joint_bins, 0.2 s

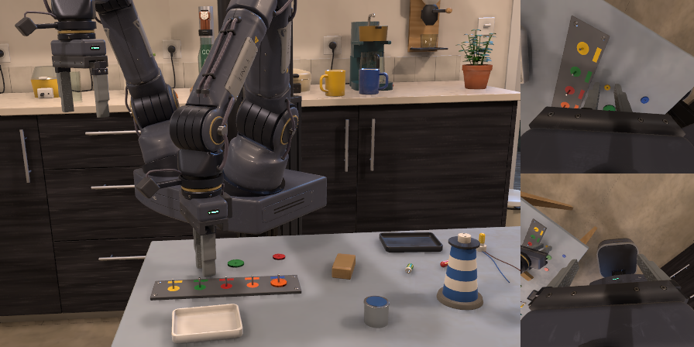R joints -46 42 -2 64 -13 89 46, 437 89 253, 0 0 -100, 0 -100 0, 110. L joints 11 25 -14 107 -18 42 -35, 410 369 15, 0 0 -100, -42 -91 0, 26. Torso joints 402. Camera 943 979 374, -72 -65 -25, -67 74 -2

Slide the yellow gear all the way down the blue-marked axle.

128 128 128 128 128 128 128 255 128 129 128 128 128 127 128 60 128
